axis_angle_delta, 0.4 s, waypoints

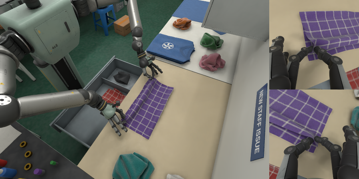R 580 -127 817, 70 14 -70, 44 -86 26, 0, tips 0 -9 144, 23 78 145, 0 8 145, -23 86 142. L 578 236 826, 64 -32 -70, -29 -94 16, 0, tips 0 8 146, 23 -81 144, 0 -7 148, -23 -78 145. Base. Camera 835 -377 1592, -32 49 -81, 86 50 -4

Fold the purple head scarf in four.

right position: -1.1 0.0 -0.6; thumb: 0.0 2.0 -1.1; index: 0.0 0.0 0.0; middle: 0.0 -3.1 -2.0; ring: 0.0 0.0 0.0
left position: -1.0 -0.1 -0.2; thumb: 0.0 -2.7 -1.6; index: 0.0 0.0 0.0; middle: 0.0 4.0 -2.8; ring: 0.0 0.0 0.0
base: 0.0 0.0 0.0
